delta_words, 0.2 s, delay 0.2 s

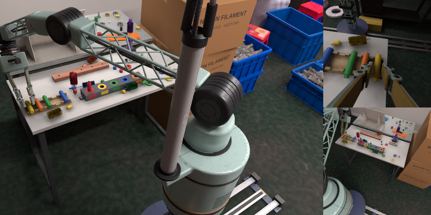R -563 1052 1134, 34 81 -48, -82 0 -57, 30. Base. Camera 1858, 8 67 74, 99 -11 0

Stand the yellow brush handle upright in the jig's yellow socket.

R down 1 tipaway 0 close 15 B500500500
